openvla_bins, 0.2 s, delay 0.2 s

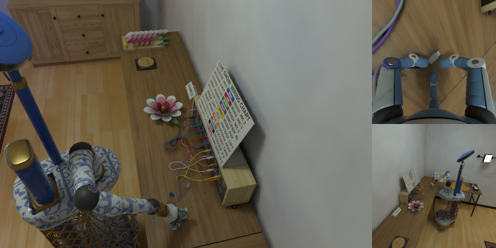R -28 486 1455, 50 45 74, 67 35 -66, 25, tips 0 -21 132, 17 10 132, -17 10 132. Base. Camera 1430, 5 -67 -74

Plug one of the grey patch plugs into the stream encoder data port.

128 130 130 128 128 128 49 128 128 128 128 128 128 128 128 128 128 128 128
